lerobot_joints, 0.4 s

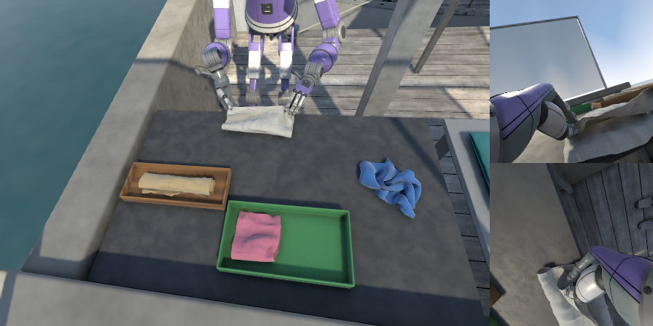R joints 41 3 -3 111 24 -86 155, 569 -104 850, 80 56 -20, -17 -12 -98, 0, tips 16 42 123, 21 54 125, 4 53 124, -13 49 122. L joints 26 27 -15 108 18 -9 23, 557 135 845, 67 -42 -61, -67 1 -74, 0, tips 13 -41 124, 22 -48 125, 3 -47 126, -13 -47 122. Torso joints 396. Base. Camera 1306 151 1647, -51 -17 -85, -15 98 -11
{"right_j1.pos": 40.9, "right_j2.pos": 3.3, "right_j3.pos": -3.4, "right_j4.pos": 111.5, "right_j5.pos": 23.7, "right_j6.pos": -86.0, "right_j7.pos": 155.3, "right_grip.pos": 0, "right_thumb_x.pos": 16.1, "right_thumb_y.pos": 42.0, "right_thumb_z.pos": 123.2, "right_index_x.pos": 21.3, "right_index_y.pos": 54.4, "right_index_z.pos": 125.3, "right_middle_x.pos": 4.5, "right_middle_y.pos": 52.7, "right_middle_z.pos": 124.4, "right_ring_x.pos": -12.7, "right_ring_y.pos": 49.0, "right_ring_z.pos": 121.7, "left_j1.pos": 26.4, "left_j2.pos": 26.7, "left_j3.pos": -15.3, "left_j4.pos": 107.7, "left_j5.pos": 18.2, "left_j6.pos": -9.2, "left_j7.pos": 23.0, "left_grip.pos": 0, "left_thumb_x.pos": 13.3, "left_thumb_y.pos": -40.6, "left_thumb_z.pos": 124.4, "left_index_x.pos": 22.0, "left_index_y.pos": -48.2, "left_index_z.pos": 125.0, "left_middle_x.pos": 2.9, "left_middle_y.pos": -47.0, "left_middle_z.pos": 125.5, "left_ring_x.pos": -12.8, "left_ring_y.pos": -47.1, "left_ring_z.pos": 121.9, "t1.pos": 396.2, "forward.pos": 0.0, "left.pos": 0.0, "turn_left.pos": 0.0}

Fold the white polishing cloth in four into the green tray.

{"right_j1.pos": 35.3, "right_j2.pos": 4.2, "right_j3.pos": -3.9, "right_j4.pos": 115.2, "right_j5.pos": 23.8, "right_j6.pos": -84.1, "right_j7.pos": 155.4, "right_grip.pos": 0, "right_thumb_x.pos": 17.3, "right_thumb_y.pos": 55.9, "right_thumb_z.pos": 117.3, "right_index_x.pos": 20.4, "right_index_y.pos": 44.6, "right_index_z.pos": 121.3, "right_middle_x.pos": 3.9, "right_middle_y.pos": 49.4, "right_middle_z.pos": 122.4, "right_ring_x.pos": -12.7, "right_ring_y.pos": 49.0, "right_ring_z.pos": 121.7, "left_j1.pos": 24.1, "left_j2.pos": 26.5, "left_j3.pos": -15.0, "left_j4.pos": 107.9, "left_j5.pos": 17.7, "left_j6.pos": -7.3, "left_j7.pos": 22.6, "left_grip.pos": 0, "left_thumb_x.pos": 17.6, "left_thumb_y.pos": -66.7, "left_thumb_z.pos": 112.2, "left_index_x.pos": 18.9, "left_index_y.pos": -32.5, "left_index_z.pos": 117.6, "left_middle_x.pos": 4.8, "left_middle_y.pos": -38.7, "left_middle_z.pos": 120.9, "left_ring_x.pos": -12.8, "left_ring_y.pos": -47.4, "left_ring_z.pos": 121.8, "t1.pos": 396.4, "forward.pos": 0.1, "left.pos": 0.1, "turn_left.pos": 0.0}
